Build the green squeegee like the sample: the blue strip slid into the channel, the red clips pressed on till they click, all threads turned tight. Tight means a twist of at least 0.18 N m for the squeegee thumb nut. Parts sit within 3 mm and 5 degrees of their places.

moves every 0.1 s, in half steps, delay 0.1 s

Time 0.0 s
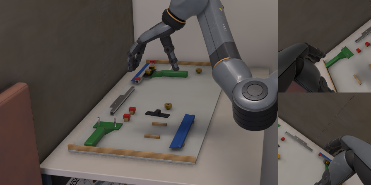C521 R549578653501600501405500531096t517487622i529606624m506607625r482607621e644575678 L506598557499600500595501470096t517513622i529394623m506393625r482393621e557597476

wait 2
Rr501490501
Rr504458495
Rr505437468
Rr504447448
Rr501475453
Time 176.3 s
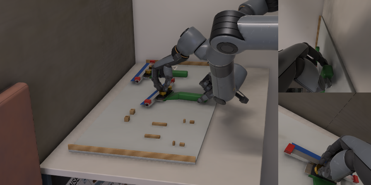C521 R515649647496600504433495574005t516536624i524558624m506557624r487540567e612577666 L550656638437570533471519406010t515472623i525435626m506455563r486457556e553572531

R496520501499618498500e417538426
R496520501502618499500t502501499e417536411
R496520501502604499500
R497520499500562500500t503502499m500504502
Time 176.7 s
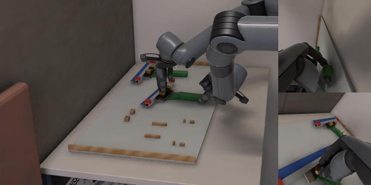C521 R515649647501600505513495599005t516535624i524558624m506557624r487540567e595584649 L550656638437570533471519406010t515472623i525435626m506455563r486457556e553572531

R497520499500520500500m500504503
R497520502m500504503
hold
R497518502t502500500i500502500m500506503
R497508502t503499500m500507503
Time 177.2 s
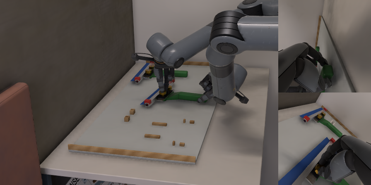C521 R515649647502600505521494598005t517536623i524558624m506557624r487540567e594585646 L550656638437570533471519406010t515472623i525435626m506455563r486457556e553572531

R497498502499490503500
R495496503499448503500m500507503
R497498502499404503500t499501500i500498500m500500501e558470577
R503500501499386503500t498503499i500499500m500495498r500500499
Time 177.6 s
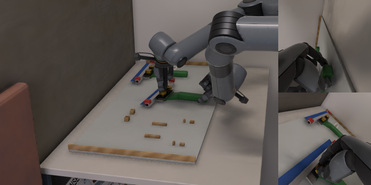C521 R514649647500600505494495600010t519535623i525559624m506564627r487540567e600581656 L550656638438571533471519406010t515472623i525435626m506455563r486457556e553572530

R504500499499382503500t498507498i500498499m500492496r500500497e582466577
R502500499499382503500t499500500i500499500m500497498r500500501
R501500497499384503500t500501500m500498499r500500501
R502500499499384503500t500503500i500498500m500497500r500500499e563470539
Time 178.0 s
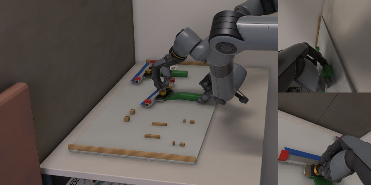C521 R515649647497600504420495559002t517539622i524558624m506557624r487540566e618576670 L550656638437571533471519406010t515472623i525435626m506455563r486457556e553572531

R504500499498390501500t501507498i500497499m500496499r500500497e539450517
R500498500497416502500t500507498i500496499m500496499
R498498501497442502500t499495501i500502501m500503501r500500502
R498500501498454501500t499493502
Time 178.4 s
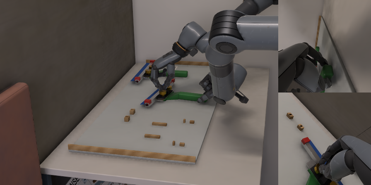C521 R516649647496600500400496492000t517543622i524555624m506553623r487540564e622567672 L550656638437571533471519406010t515472623i525435626m506455563r486457556e553572531

R498498504499458503500
R499500503501458502500
R500502500500452500500e494528499
R500502500500446500500e495562503
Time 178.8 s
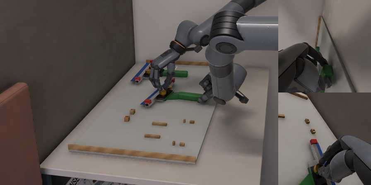C521 R515649647495600499408495460005t517536623i524558625m506557624r487540567e619566670 L550656638437570533471519406010t515472623i525435626m506455563r486457556e553572531

R501502502500444500500
R499500503500442500500
R497506499500458500500
R499516498500482500500
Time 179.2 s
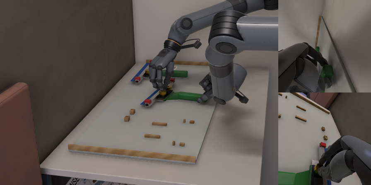C521 R516649647496600496429494430005t517536623i524558625m506557624r487540567e617576669 L550656638437571533471519406010t515472623i525435626m506455563r486457556e553572530

R500516500500510500500
R501514502501536497500
R499516503501552497500
R498514501500556500500
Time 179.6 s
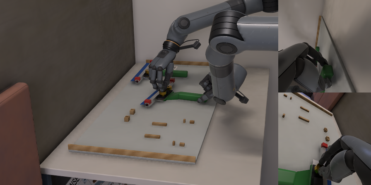C521 R515650647496600497423495437004t516536623i524557624m506557624r487540567e618574670 L550656638437570533471519406010t515472623i525435626m506455563r486457556e553572531

R501514502500554500500
R501514502499550498500t501500500
R500514500499546498500
R502514499499546498500m500501501
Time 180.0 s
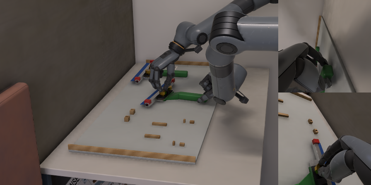C521 R515650647495600499404495471005t517536623i524557624m506557624r487540567e621567671 L550656638437570533471519406010t515472623i525435626m506455563r486457556e553572531

R502514499499546498500i500502501 Lt505473490i498529487
R502514499499554498500
R499514498499578498500i500503501
R499514498499600498500e467536484
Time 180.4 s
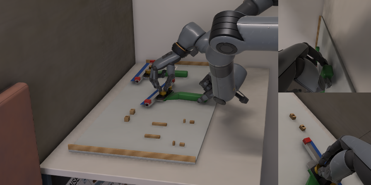C521 R515650647495600501401495512005t517536623i524556624m506557624r487540567e622574672 L550656638437570533471519406010t514472623i525435626m506455563r486457556e553572531

R499516498500610500500e444528468
R497516499500614500500i500504501e427530453
R496516501499616498500e422532440
R496516501499616498500m500502501e417536426
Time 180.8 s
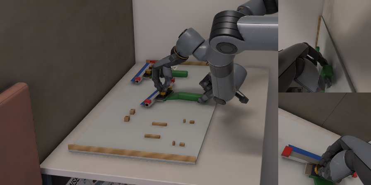C521 R515649647496600504442495582006t516535624i525558625m506557624r487540567e608580663 L550656638437570533471519406010t514472623i525435626m506455563r486457556e553572531

R496516501501616497500i500499499e421536414
R497514499502606499500t502500500i500500499m500505502e426532410
R497506499502562499500m500505502
R497498499500510500500m500505502
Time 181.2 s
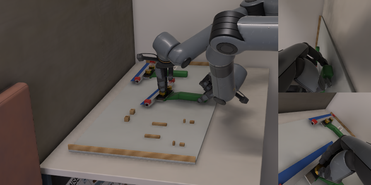C521 R515649647501600505518495598007t516535623i525559624m506558624r487540567e594585647 L550656638437570533471519406010t514472623i525435626m506455563r486457556e553572531

R498496501501450502500m500504502
R499498503502404503500t500501500i500498500m500500501
R501500502499386503500t500504499i500499500m500496499e575466584
R502500499499384503500t500508498i500497499m500494497r500500497
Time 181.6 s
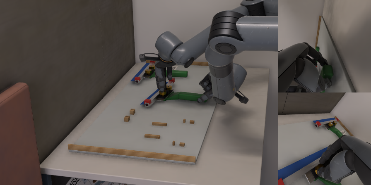C521 R515649647499600505473495596008t518535624i525559624m506561626r487540567e605580660 L550656638437571533471519406010t514472623i525435625m506455563r486457556e553572530

R501500497499384503500t499501500i500501500m500497499r500500499
R502500499498382501500t499498501i500499501r500500501e580470552
R503500501498386501500i500500501m500501501r500500502
R502500499497392502500e538456520 Le501500504
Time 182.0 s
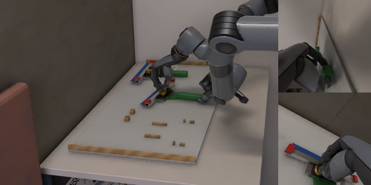C521 R515649647497600503408496540004t517538623i525559625m506557625r487540566e621574671 L550656638437571533471519406010t514472623i525436625m506455563r486457556e553572530

R502500499498416504500
R498496501498440504500
R498500501498454501500
R498500504500456500500
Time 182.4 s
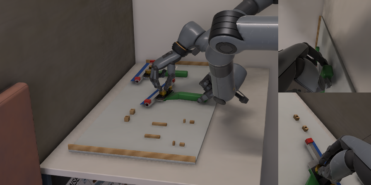C521 R516649647495600499402495483005t517537624i524558625m506557625r487540567e621566671 L550656638437571533471519406010t514472623i525436625m506455563r486457556e553572531

R499502503500456500500
R498500501500452500500
R500500500500446500500
R502500499500442500500
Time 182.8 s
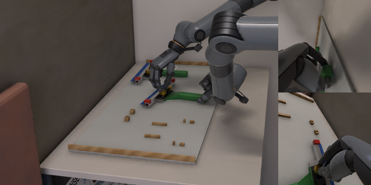C521 R515649647496600498413495450005t517536624i524558625m506557625r487540567e619569670 L550656638437571533471519406010t514472623i525436625m506455563r486457556e553572531

R500502500500444500500
R498508501500460500500
R498516501
R500516500500512500500
